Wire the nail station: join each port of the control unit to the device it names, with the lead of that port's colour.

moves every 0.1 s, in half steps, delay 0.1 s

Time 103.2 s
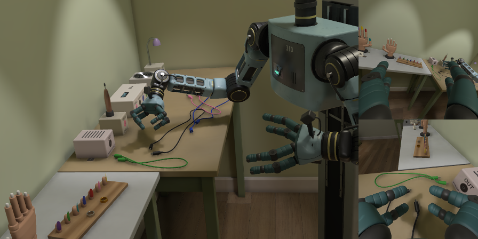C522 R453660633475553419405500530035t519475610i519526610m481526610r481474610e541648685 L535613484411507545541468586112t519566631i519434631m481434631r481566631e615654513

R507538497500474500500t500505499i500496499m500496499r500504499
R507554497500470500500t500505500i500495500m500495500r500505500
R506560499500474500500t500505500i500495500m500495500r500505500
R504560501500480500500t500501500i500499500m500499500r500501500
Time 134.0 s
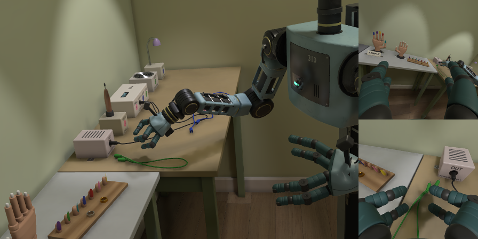C522 R446661606416553488486500599035t519475610i519525610m481526610r481475610e556652650 L543613452411507545541468586112t519566631i519434631m481434631r481566631e623654481

hold
hold
hold
hold
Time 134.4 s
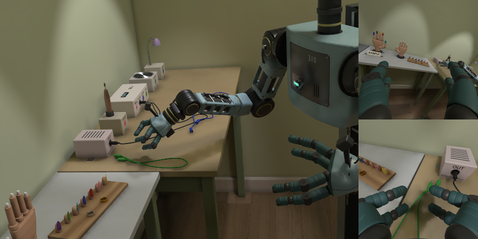C522 R447662606416553487485500599035t519475610i519525610m481526610r481475610e556652651 L543613452411507545541468586112t519566631i519434631m481434631r481566631e623654481

R504524501t500505499i500496499m500495499r500505499
R510550500t500502500i500499500m500499500r500501500
R510570500t500502499i500496498m500496498r500504498
R510570500t500505500i500494500m500494500r500505500e523508495
R507558500e515504496
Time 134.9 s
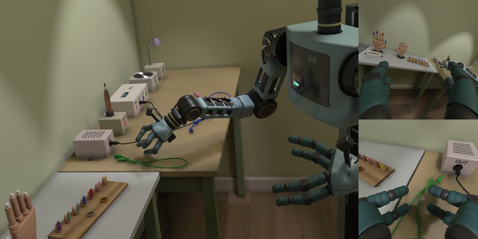C522 R447668605416553487485500599030t519477609i519523610m481523609r481477609e559653650 L543613452411507545541468586112t519566631i519434631m481434631r481566631e623654481

R504542501t500505500i500495500m500495500r500504501e510502497
R502526501t500501500i500499500m500499500r500501500e505502496
Rt500502499i500496498m500496498r500504498e502502497
R502504501t500501500i500499500m500499500r500501500
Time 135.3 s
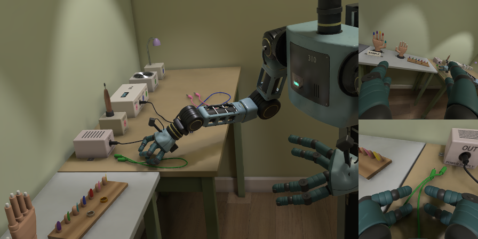C522 R448676605416553487485500599019t519482609i519518609m481518609r481482609e561654649 L543613452411507545541468586112t519566631i519434631m481434631r481566631e623654481

Rt500502499i500497499m500497499r500503499
Rt500503498i500495497m500495497r500504498
Rt500501500i500499500m500499500r500501500
Rt500500501i500501501m500501501r500500501
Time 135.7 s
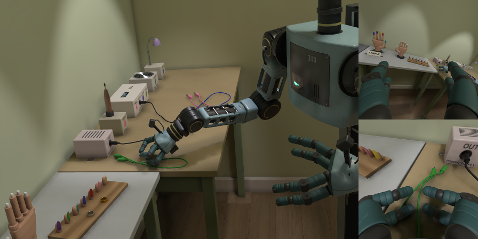C522 R448677605416553487485500599012t519485608i519514608m481514607r481485608e561654649 L543613452411507545541468586112t519566631i519434631m481434631r481566631e623654481

hold
Rt500504501i500496501m500496501r500504501
Rt500505500
Rt500505500i500495500r500505500
Rt500505500i500495500m500495500r500505500
Rt500505500i500495500m500495500r500505500
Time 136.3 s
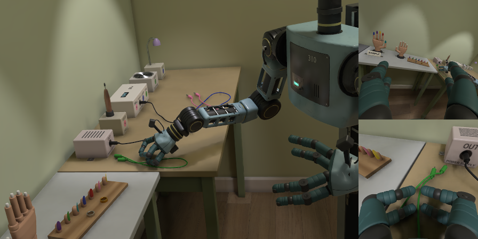C522 R448677605416553487485500599006t519489609i519511609m481511609r481489609e561654649 L543613452411507545541468586112t519566631i519434631m481434631r481566631e623654481

Rt500505500i500495500m500495500r500505500
Rt500501500i500499500m500499500r500501500
Rt500502498i500497498m500497498r500503498
Rt500504497i500494496m500495496r500506496
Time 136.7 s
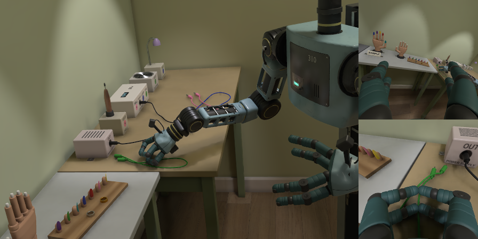C522 R448677605416553487485500599000t519493610i519507610m481507609r481493609e561654649 L543613452411507545541468586112t519566631i519434631m481434631r481566631e623654481

Rt500505497i500493495m500493495r500507495
R513500502r500506496
R536498504m500494496
R560498506
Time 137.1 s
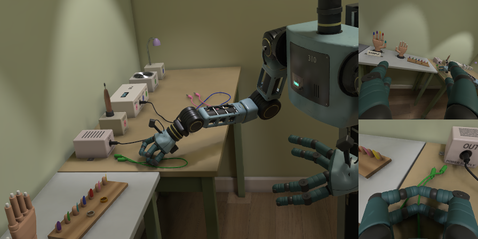C522 R448677605416553487485500599000t519495608i519506609m481506608r481494608e562654649 L543613452411507545541468586112t519566631i519434631m481434631r481566631e623654481

R576498508
R576500508
R569500507e563490518
R553500506e546490515
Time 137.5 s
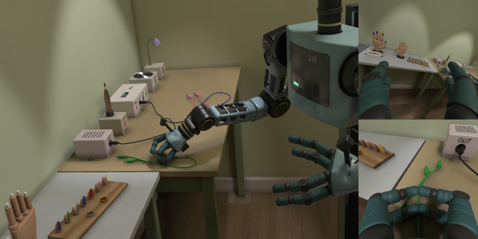C522 R459677606416553487485500599000t519495608i519506609m481506608r481494608e572654651 L543613452411507545541468586112t519566631i519434631m481434631r481566631e623654481

R531500505e526492511
Re512498504
hold
hold
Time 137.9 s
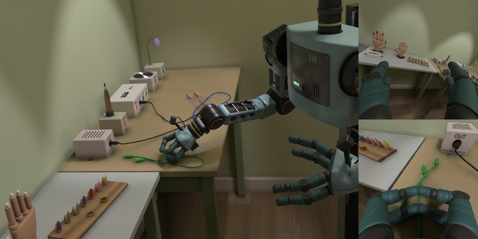C522 R466677607416553487485500599000t519495608i519506609m481506608r481494608e578652653 L543613452411507545541468586112t519566631i519434631m481434631r481566631e623654481

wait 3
R502500501
hold
hold
Rt500501498i500496497m500496497r500504497
Rt500493501i500505500m500505500r500494500
Rt500486501i500516501m500516501r500484501
Rt500484502i500519502m500519502r500481502
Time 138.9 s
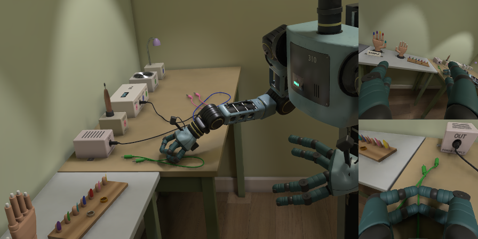C522 R466677607416553487485500599001t519491609i519508609m481508608r481492608e578653653 L543613452411507545541468586112t519566631i519434631m481434631r481566631e623654481

Rt500486501i500515501m500516501r500484501
Rm500512500r500488500
Rm500508500r500492500
Rm500506501
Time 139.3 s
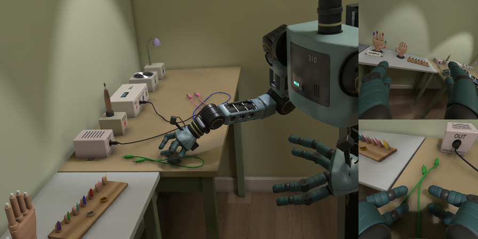C522 R466677607416553487485500599033t519475610i519525610m481525609r481475609e578652653 L543613452411507545541468586112t519566631i519434631m481434631r481566631e623654481

R496488502i500501500
R489462502500498500500m500506501
R466438503m500504501r500497501
R440426504m500501500r500499500
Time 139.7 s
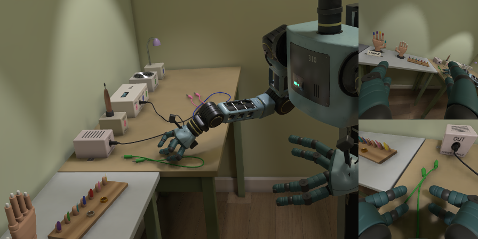C522 R465674607416553487485500599035t519474610i519526610m481526610r481474610e577652653 L543613452411507545541468586112t519566631i519434631m481434631r481566631e623654481

R419432503500496500500m500500499e407492507
R408448505r500500499e402488503
R413466504500496500500r500500501e412486499
R428480505r500500501e433488494
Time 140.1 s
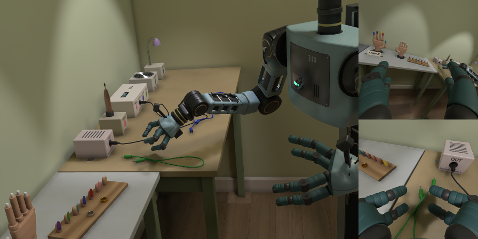C522 R451664608417553485483500599035t519474610i519526610m481525610r481475610e563651654 L543613452411507545541468586112t519566631i519434631m481434631r481566631e623654481

R450490504
R473496503m500500501
R492498501
hold
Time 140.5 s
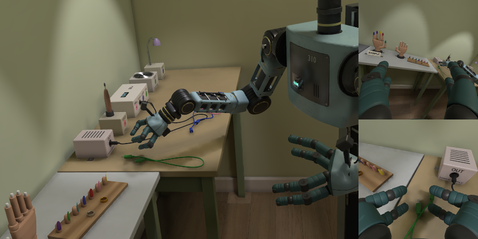C522 R443662608417553485482500598035t519474610i519526610m481525610r481474611e554650653 L543613452411507545541468586112t519566631i519434631m481434631r481566631e623654481

Rr500500499
hold
R499498502
R491490509500508500500
R479482519500518500500
R467480528500530500500
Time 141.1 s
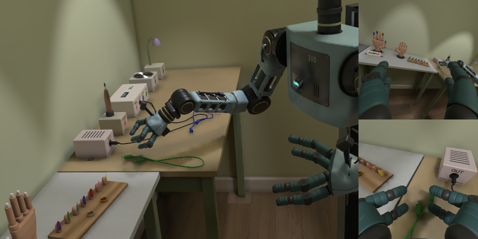C522 R442661608417553485483500599035t519474610i519526610m481525610r481475610e553650653 L543613452411507545541468586112t519566631i519434631m481434631r481566631e623654481

R458484534500536500500
R457494536500538500500
R461504534500536500500
R470514528502530501500e476504465
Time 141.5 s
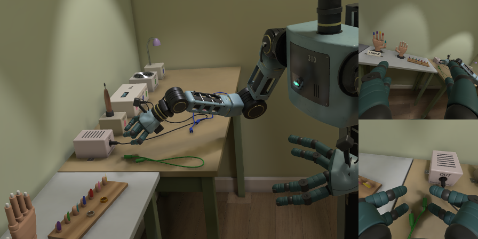C522 R436659614416554500501500600035t519474610i519526610m481525610r481475610e548651646 L543613452411507545541468586112t519566631i519434631m481434631r481566631e623654481

R478516521500524503500
R487514515
hold
hold
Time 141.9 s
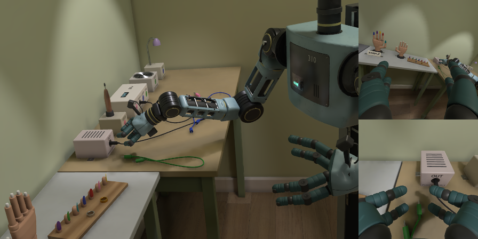C522 R431661618416553513516500599035t519474610i519526610m481525610r481475610e545652641 L543613452411507545541468586112t519566631i519434631m481434631r481566631e623654481

hold
R505506503500510500500t500504499i500496499m500496499r500504499
R507516505500520500500t500509499m500491499
R510530507500532500500m500492499r500504499
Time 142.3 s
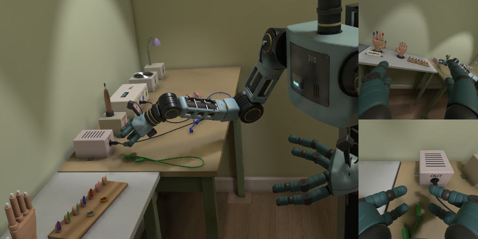C522 R431662618416553515517500599034t519475610i519525610m481525610r481475610e545652640 L543613452411507545541468586112t519566631i519434631m481434631r481566631e623654481

R511542508500536500500i500495500r500505500
R511552508500534500500i500495500r500505500
R510558507500528500500i500499500r500501500
R508554506500518500500t500502499i500498498m500496498r500502499
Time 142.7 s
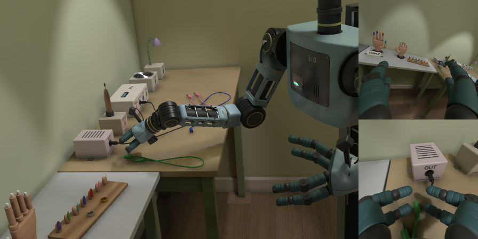C522 R433668620420553530535500594020t519483609i519520609m481517609r481481609e546654633 L543613452411507545541468586112t519566631i519434631m481434631r481566631e623654481

R505542503500510500500t500499500i500498500m500499500r500502500e501502491
R503526502t500499500m500501500
R503514502m500502501
hold
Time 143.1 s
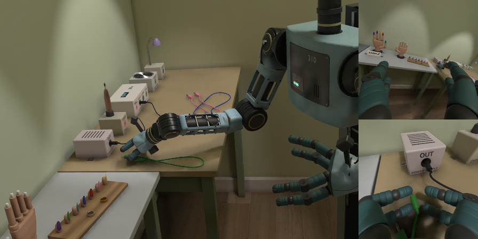C522 R434676621423553536543500590018t519483609i519518609m481516609r481483609e546655630 L543613452411507545541468586112t519566631i519434631m481434631r481566631e623654481

hold
hold
R503498500
R504496498
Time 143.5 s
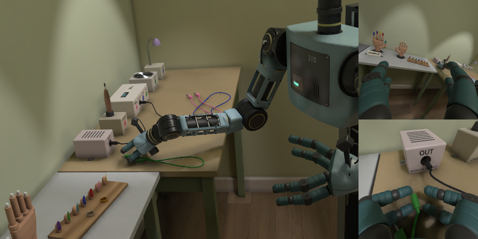C522 R434677621423553536543500590018t519483609i519517609m481517609r481483609e546655630 L543613452411507545541468586112t519566631i519434631m481434631r481566631e623654481

R507498497
R507500497
R506502499
hold
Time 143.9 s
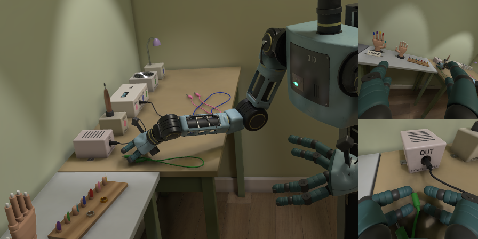C522 R434677620423553536543500590018t519483609i519517609m481517609r481483609e547656630 L543613452411507545541468586112t519566631i519434631m481434631r481566631e623654481

hold
Rt500505500i500495500m500495500r500505500
R502500501
Rt500505500i500495500m500495500r500505500
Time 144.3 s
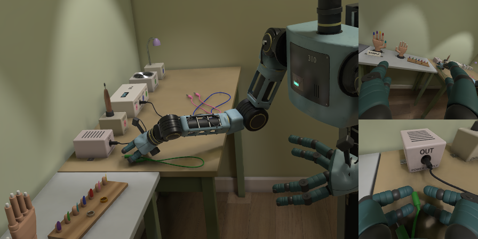C522 R435677620423553536543500590014t519485609i519515609m481515609r481485609e547656630 L543613452411507545541468586112t519566631i519434631m481434631r481566631e623654481

Rt500505500i500495500m500495500r500505500
Rt500505500i500495500m500495500r500505500
Rt500505500i500495500m500495500r500505500
Rt500505500i500495500m500499500r500501500
